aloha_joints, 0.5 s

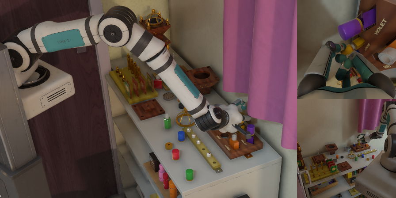R joints 60 68 77 -91 -51 -67, 572 -509 87, 84 8 -53, -26 92 -29, 21, tips 0 -15 147, -21 7 87, -10 -14 112, -14 19 150, -39 -13 146. Torso joints 766. Base. Camera -594 -1286 1115, 57 61 -55, 69 -72 -8
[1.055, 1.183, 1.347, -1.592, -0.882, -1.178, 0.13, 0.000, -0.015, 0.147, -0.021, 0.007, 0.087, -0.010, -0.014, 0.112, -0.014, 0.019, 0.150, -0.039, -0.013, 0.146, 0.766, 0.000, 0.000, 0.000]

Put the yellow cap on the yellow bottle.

[0.992, 1.089, 1.555, -1.180, -0.712, -1.370, 0.04, 0.000, -0.008, 0.143, -0.020, 0.007, 0.093, -0.012, -0.016, 0.105, -0.011, 0.011, 0.147, -0.039, -0.013, 0.146, 0.766, 0.000, 0.000, 0.000]
